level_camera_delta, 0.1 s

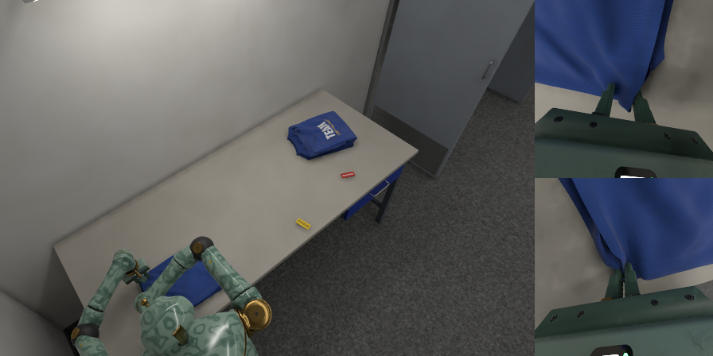R -462 1515 486, 10 99 8, 78 -13 61, 5. L -596 1503 652, 9 99 6, -79 11 -61, 31. Base. Camera 2342, -2 77 63, 100 3 0

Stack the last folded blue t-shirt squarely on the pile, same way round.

R501500500500500500495 L493500495498500501515 B500500500
